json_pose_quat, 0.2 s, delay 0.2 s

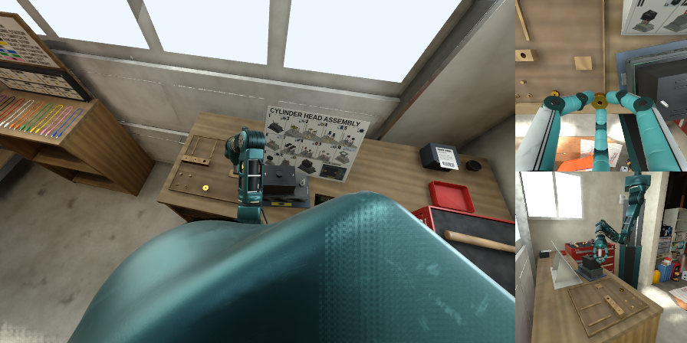R 430 -238 1032, 1 0 -100, -99 -13 -1, 21, tips 0 -21 152, 16 9 152, -16 9 152. Base. Head -39 61. Camera 81 -41 1711, 37 -30 -88, -63 -77 0
{"arm": {"position": [0.430, -0.238, 1.032], "rotation": [0.003, -0.750, 0.661, -0.007], "gripper": 0.021, "thumb": [0.000, -0.021, 0.152], "index": [0.016, 0.009, 0.152], "middle": [-0.016, 0.009, 0.152]}, "base": [0.000, 0.000, 0.000], "head": [-0.687, 1.070]}

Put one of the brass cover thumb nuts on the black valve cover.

{"arm": {"position": [0.353, -0.289, 1.052], "rotation": [0.001, -0.798, 0.602, 0.001], "gripper": 0.006, "thumb": [0.000, -0.015, 0.150], "index": [0.009, 0.005, 0.149], "middle": [-0.011, 0.006, 0.149]}}
